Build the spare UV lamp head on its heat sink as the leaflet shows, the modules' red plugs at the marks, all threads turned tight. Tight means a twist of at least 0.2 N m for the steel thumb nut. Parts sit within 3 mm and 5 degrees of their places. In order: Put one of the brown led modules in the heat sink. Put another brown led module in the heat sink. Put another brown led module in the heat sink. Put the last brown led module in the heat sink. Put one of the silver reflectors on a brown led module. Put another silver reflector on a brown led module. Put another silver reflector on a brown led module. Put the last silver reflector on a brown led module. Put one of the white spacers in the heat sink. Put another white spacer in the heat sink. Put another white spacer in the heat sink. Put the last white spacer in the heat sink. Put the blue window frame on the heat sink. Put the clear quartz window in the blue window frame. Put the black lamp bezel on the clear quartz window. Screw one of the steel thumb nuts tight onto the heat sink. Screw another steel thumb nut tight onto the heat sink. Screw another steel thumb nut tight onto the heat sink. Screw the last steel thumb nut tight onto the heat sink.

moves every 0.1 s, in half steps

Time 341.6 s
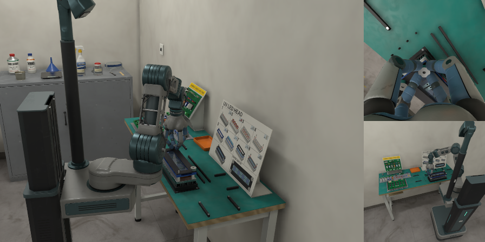C521 R494677626500600500544500410017t500482656i518500657m500518657r481500657e476579564

R500496500500494500500t500509496i485500492m500485492r515500492
R500496500500482500500t500501500i499500500m500501500r499500500
R500496498500444500500t500498500i502500500m500502500r498500500
R500496498500408500500t500496500i504500500m500504500r496500500
R500498498500388500500
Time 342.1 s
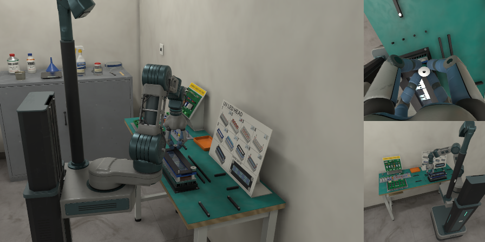C521 R494677626501600500581499441025t500478657i521500657m500522657r478500657e476579564

R500500500500384500500e501508496
R500500500500384500500
R500500498500384500500i502500500m500502500
R500500502500384500500t500498500i503500500r499500500
R500500502500384500500
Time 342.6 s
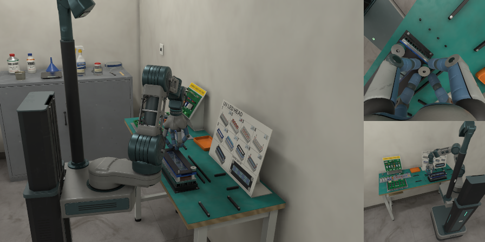C521 R494677626500600500591500542029t500476657i524500657m500524657r476500657e476580563

R500500500500384500500
R500500500498384500500t500499501
R500500500498384498500m500501500r499500500
R500500500500384498500
R500500498500384500500
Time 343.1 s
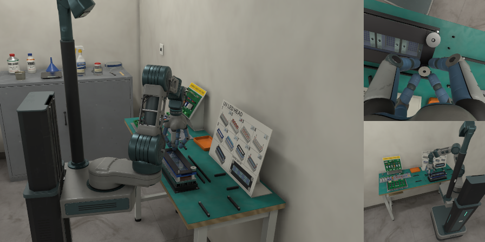C521 R494677626500600500508500600032t500475657i525500657m500525657r475500657e476579563

R500500500500384500500
R500500500500384500500
R498500500500384498500
R500500500500384498500
R500500500500384500500e502510498
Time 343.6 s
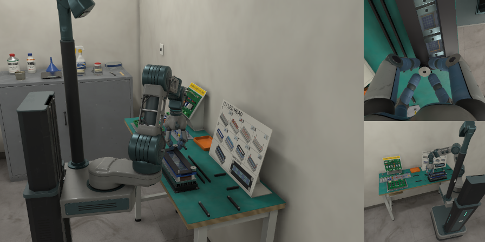C521 R494677626500600500417500555032t500475657i525500657m500526657r475500657e476579563

R500500500498384500500
R500500498500384498500
R498500502500384498500
R500500500500384500500
R500498498500384500500
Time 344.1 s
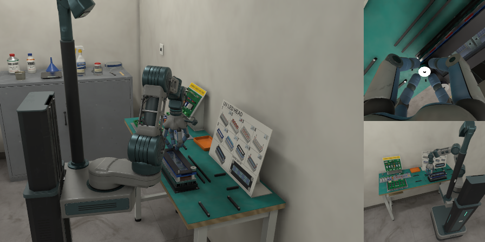C521 R494677626500600500411500454032t500475657i525500657m500526657r475500657e476580563

R500498498500392500500
R500500500500430500500
hold
hold
hold
Rt500505500i495500500m500496500r504500500
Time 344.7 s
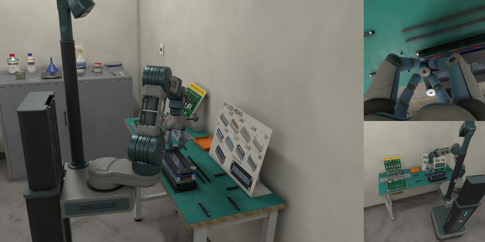C521 R494677626500600500437500422031t500475657i525500657m500525657r475500657e476580563

R500500500500506500500
R500500500500520500500t500505500i495500500m500496500
R500500500500536500500t500505500i495500500m500496500r504500500
R500500500500568500500t500505500i495500500m500496501
R500498500500596500500t500500499i501500500m500498501r504500501
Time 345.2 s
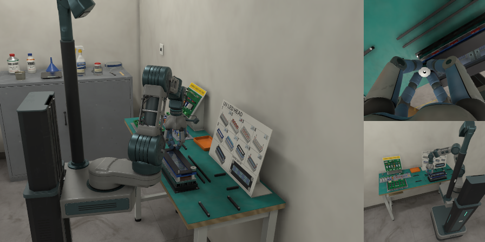C521 R494677626500600500413500451021t500481658i520500658m500521658r479500657e476580563

R500500500500610500500t500505497i493500496m500493496r506500497
R500500500500614500500t500513493i481500489m500482489r517500490
R500500500500614500500t500520489i470500482m500472482r526500483
R500498500500614500500t500521488i469500481m500471481r528500482e500504496
R500498500500614500500t500520489m500472482r527500483
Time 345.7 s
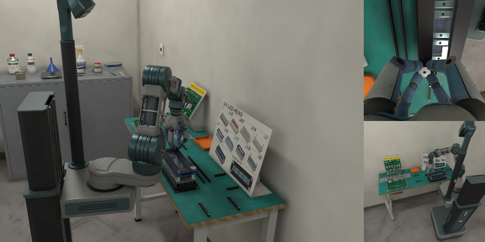C521 R494677626500600500413500550017t500483657i518500657m500519657r482500656e476580563

R500498500500614500500
R500498500500614500500i471500482
R500496500502614500500
R500496500502614500500
R500498500500614502500
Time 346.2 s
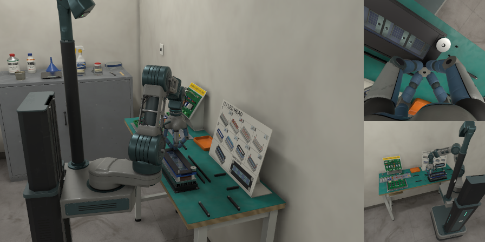C521 R494677626501600500499500600017t500483657i518500657m500519657r482500656e476580563

R500498502500614502500
R500496502500614500500
R500496500502614500500
R502496500502614500500e501506494
R502496500500614500500
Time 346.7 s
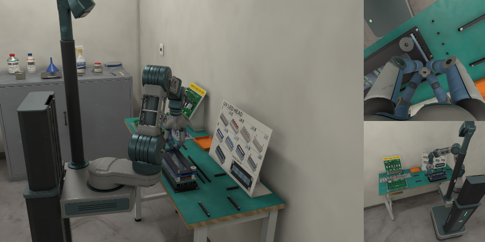C521 R494677626500600500586500551017t500483657i518500657m500519657r482500656e476580563

R502496500500614500500
R502498500500614500500
R502496500502614500500
R502496500502614500500
R502496500500614500500
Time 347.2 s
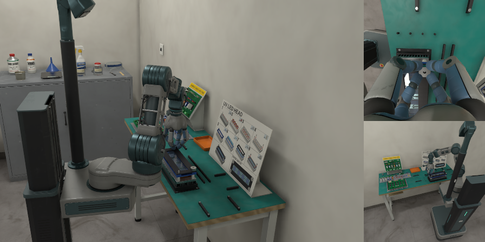C521 R494677626500600500588500452017t500483657i518500657m500519657r482500656e476580564

R502496500500614500500
R502496500500606500500
R502496498500568500500
R502496498500526500500
hold
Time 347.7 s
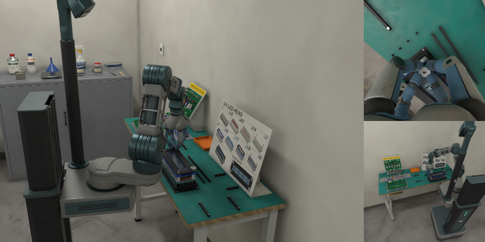C521 R494677626500600500544500410017t500483657i518500657m500519657r482500656e476579564

hold
R500496498500494500500t500515492i477500487m501478487r521500487
R500496498500482500500t500505498i492500497m500492497r508500497
R502496498500444498500t500499500i501500500m500501500r499500500
R502496498500406498500t500497500i503500500m500503500r497500500
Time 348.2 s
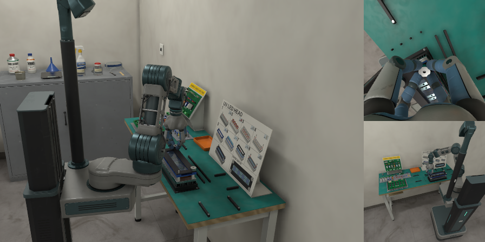C521 R494677626500600500567500425021t500480657i520500658m500520657r480500657e476579564

R500498500500386500500t500497499i504500499m500504499r496500499
R500500500498384500500r498500499
R500500500498384500500m500502500
R500500500500384500500m500499500r501500500
R500500500500384500500t500498501m500500501r500500501
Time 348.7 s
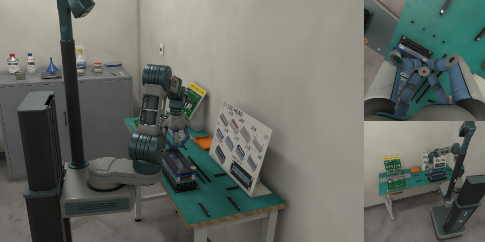C521 R494677626500600500598500522026t500478656i523500657m500523656r477500656e476579564

R500500498500384500500i501500501m500501501r499500501e499504494
R500500500500384500500
R500500500500384500500t500499500
R500500500500384498500t500499500i501500500r499500500
R500500500500384498500
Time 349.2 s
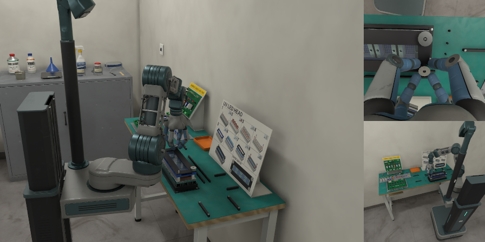C521 R494677626500600500529500596029t500476657i524500657m500524657r476500657e476580563

R500500500500384500500
R500500500500384500500
R500500500500384498500m500501500
R500500500500384498500
R498500500498384500500
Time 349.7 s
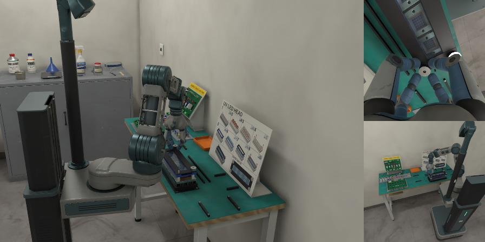C521 R494677626500600500430500572030t500475657i525500657m500525657r476500657e476579563

R500500500498384500500
R500498500500384500500
R500498500502384500500
R500500500502384498500e499508494
R500500500500384498500
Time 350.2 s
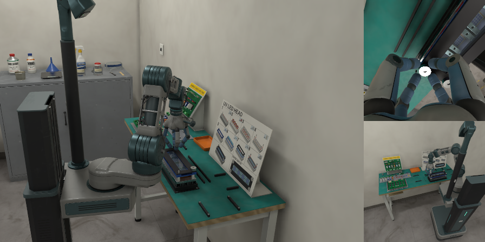C521 R494677626500600500403500474030t500475657i525500657m500525657r476500657e476580563

R500500498500384500500
R500500500500392500500
R500500500500430500500
hold
R500500500500496500500
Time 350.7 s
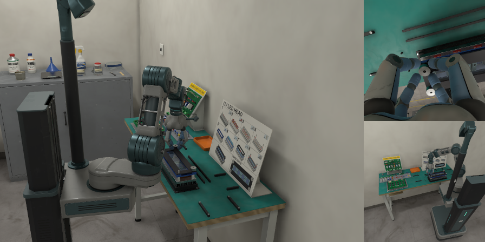C521 R494677626500600500437500422030t500475657i525500657m500525657r476500657e476580563

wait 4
R500502498
hold
hold
hold
R500500500500502500500t500504500i496500500m500495500r504500500
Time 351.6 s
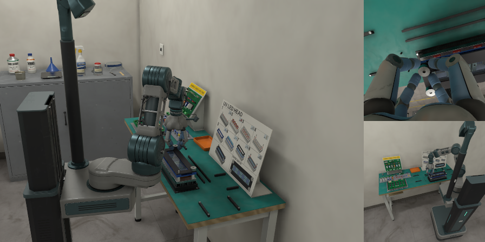C521 R494677626500600500437500422030t500475657i525500657m500525657r476500657e476580563

R500500500500506500500
R500500500500518500500t500505500i496500500m500495500
R500500500500536500500t500505500i495500500m500495500r504500500
R502500500500568500500t500499500m500495500r504500500
R502500500500596500500t500501500i499500500m500499500r501500500
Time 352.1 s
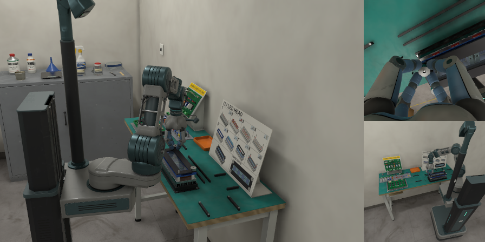C521 R494677626500600500418500443021t500480658i520500658m500520658r480500658e476580563

R500500500500610500500t500509496i489500494m500488494r511500494
R500500502500614500500t500517492i478500488m500477487r523500487
R500500502500614500500t500521488i471500482m500469480r531500481
R502500500500614500500
R502500500500614500500r529500482
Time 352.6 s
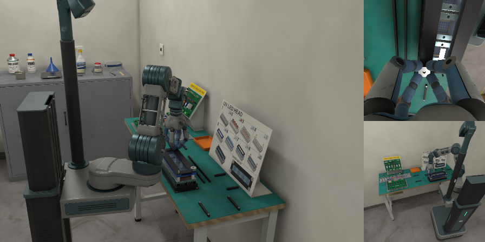C521 R494677626500600500409500540017t500482657i518500657m500518657r481500657e476580564

R502498500500614500500
R502498500500614500500t500519489e500504496
R502498500500614500500
R502498500500616500500
R502498500500616500500
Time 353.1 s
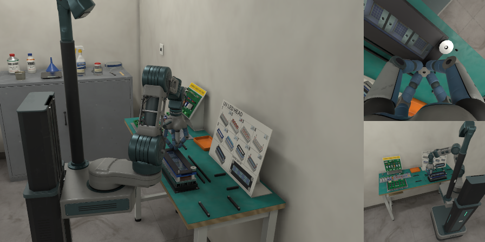C521 R494677626500600500489500599017t500482657i518500657m500518657r481500657e476580564

R502498500500614500500
R502498500500614500500
R502498500500614500500
R502498500502614500500
R502498500502614500500
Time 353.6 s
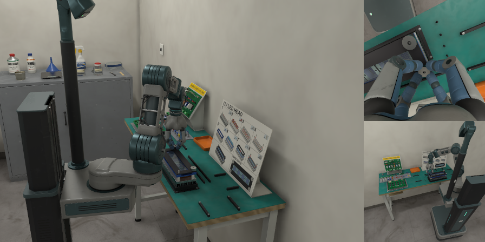C521 R494677626500600500580500560017t500482657i518500657m500518657r481500657e476579564

R502498498500614502500e503506496
R502498498500614502500
R502498498500614500500
R502498498500614500500
R502498498500614500500
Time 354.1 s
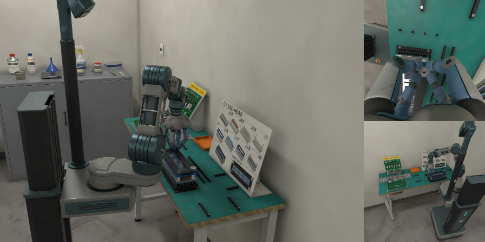C521 R494677626500600500592500461017t500482657i518500657m500518657r481500657e476580564

R500498498502614500500
R500498498500606500500
R500498498500568500500
R500498500500526500500
hold
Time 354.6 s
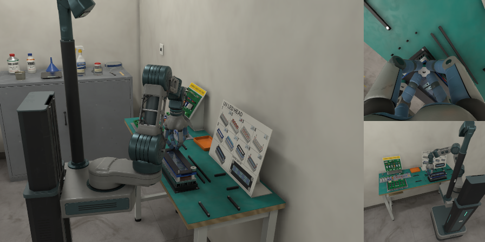C521 R494677626500600500544500410017t500482657i518500657m500518657r481500657e476579564

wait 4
R500496500
hold
hold
R500496500502494500500t500510496i486500493m499484492r516500492
R500496500500482500500t500499500i501500500m500499500r501500500
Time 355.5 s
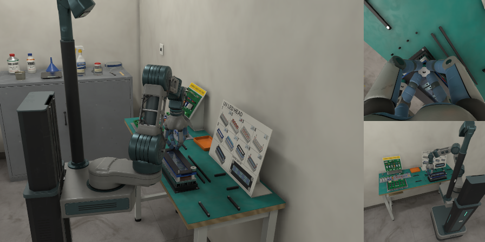C521 R494677626500600500547500412018t500481657i518500657m500518657r481500657e476579564

R500496500500444500500t500498500i502500500m500502500r498500500
R500498500500404500500t500496500i504500500m500504500r496500500
R500498498500384500500m500503499r497500499
R500500498500380500500
R500500500500380500500
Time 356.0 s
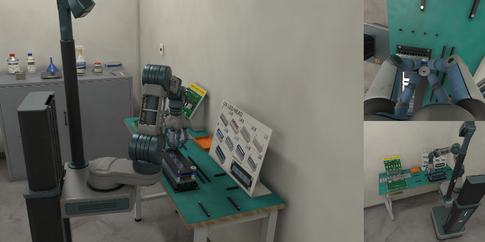C521 R494677626500600500598500482027t500477657i522500657m500523657r477500657e476579564

R500500500500380500500t500499500i501500500m500502500r499500500
R500500500500380500500i502500500
R500500500500380500500t500499500e502510498
R500500500500380500500
R500500498500380498500
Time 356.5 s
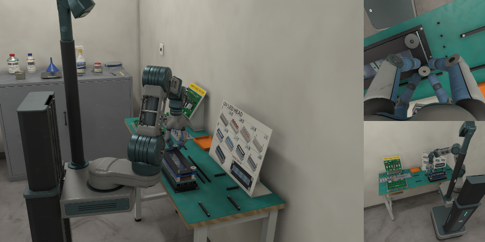C521 R494677626500600500561500580029t500476657i524500657m500524657r476500657e476580563

R500500500500380498500
R500500500498380500500
R500500500498380500500
R500500500500380500500
R500500500500380498500
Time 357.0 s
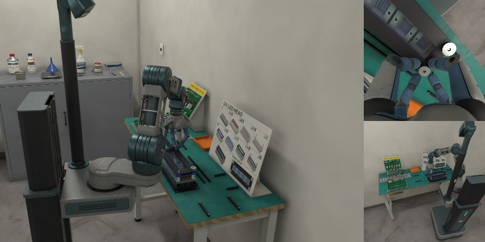C521 R494677626500600500457500590030t500476657i524500657m500524657r476500657e476580563

R500500500500380498500
R498500500500380500500
R500500500500380500500
R500500500500380500500
R500500500500380500500
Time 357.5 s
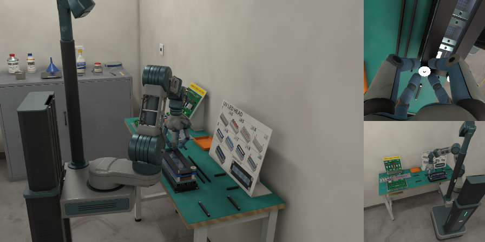C521 R494677626500600500400500503030t500476657i524500657m500524657r476500657e476580564

R500500500500380498500
R500498498500388498500
R500500500500428500500
R500500500500472500500
hold
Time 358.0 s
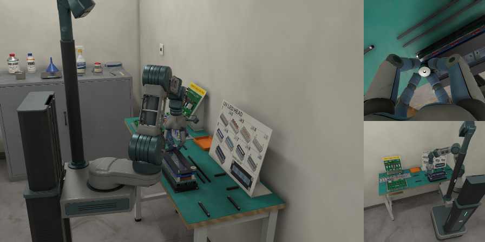C521 R494677626500600500419500441030t500476657i524500657m500524657r476500657e476579564

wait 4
R500502500
hold
hold
hold
R500500500500502500500t500505500i496500500m500495500r504500500
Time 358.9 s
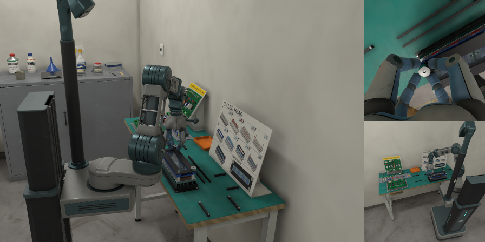C521 R494677626500600500419500441030t500476657i524500657m500524657r476500657e476579564

R500500500500506500500
R500500500500518500500t500505500i496500500
R500500500500536500500t500505500i495500500m500495500r504500500e499504494
R500500500500570500500t500500499m500501500r504500500
R500500498500602500500t500501499i499500499m500499499r500500501
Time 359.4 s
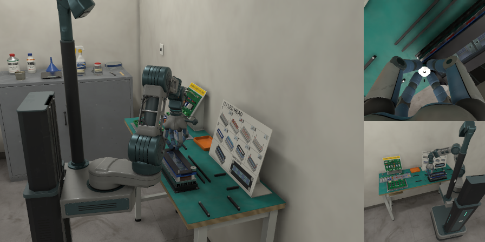C521 R494677626500600500406500467021t500480658i520500658m500521658r480500658e476580563

R500500500500616500500t500509495i489500494m500487493r511500494
R500500500500620500500t500517492i478500487m500475487r523500487
R500500500502620500500t500521488i470500481m500469481r530500480
R500498500502620500500i471500482r529500481
R500498500500620502500t500520489
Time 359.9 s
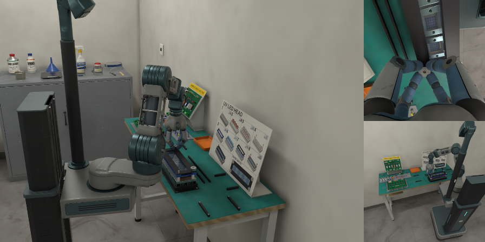C521 R494677626501600500426500568017t500483656i518500656m500519657r482500657e476579563

R500498500500620502500
R500498500500620500500e500504496
R500498500500620500500
R500498500500620500500
R502498502500620500500
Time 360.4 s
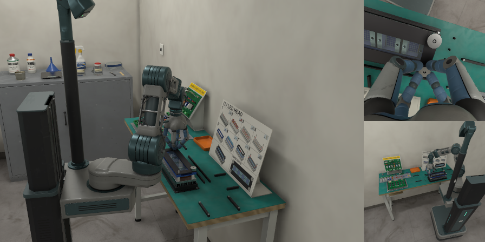C521 R494677626500600500527500596017t500483656i518500656m500519657r482500657e476580564

R502498500502622500500
R502498500502622500500
R502498500500620500500
R502498500500620502500
R502498500502620500500
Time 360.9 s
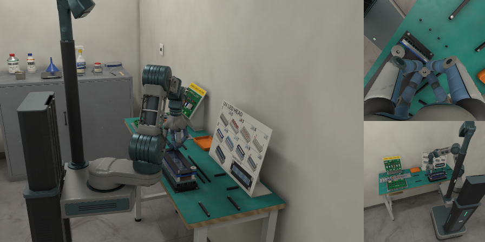C521 R494677626500600499598500520017t500482656i518500657m500519657r482500657e476579564

R502498500502622500500e501506496
R502498500500622500500
R502498500500618500500
R502498500500600500500
R502498500502576500500
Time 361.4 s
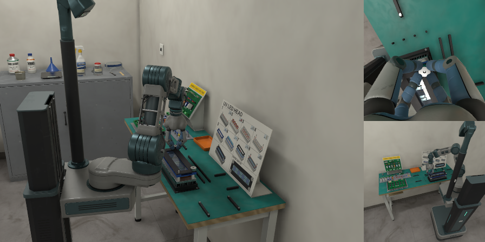C521 R494677626500600500569500428018t500482657i519500657m500519657r481500657e476580564

R502498498502554500500
R500498496500536500500
R498498496498520500500t500519490i474500484r532500480
R498498496498512500500
R498498496500506500500
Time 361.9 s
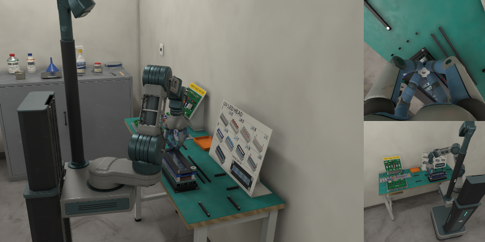C521 R494677626500600500545500410018t500483657i517500656m500519657r480500657e477580564

hold
Rm499469481r532500480
Rm499469481
Rm499469481
R500500498500512500500m498470481
R500500498500534500500m498470481
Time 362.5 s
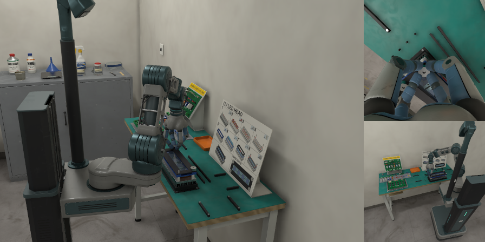C521 R494677626500600500538500407017t500482657i517500656m500519657r481500657e476580564

R500498498500546500500m498470481
R500498498498546500500m498470481
R500500498500536500500m498470481
R500500498500522500500m498470481
R500500498500512500500m498470481
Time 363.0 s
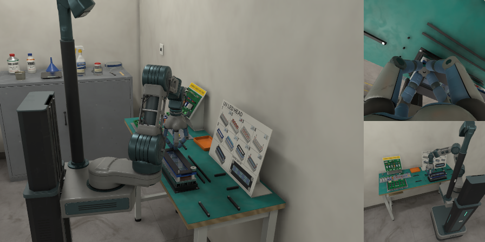C521 R494677626500600500509500400017t500482657i518500657m500519657r481500657e476579564

Rm498470481
Rm498470481
Rm498470481
Rm498470481
Rt500515493i479500488m498477487r524500486
Rt500505498i493500496m499492496r508500496
Rt500499500i501500500m500501500r499500500
Rt500497500i503500500m500503500r497500500
Rt500495500i504500500m500505500r495500500
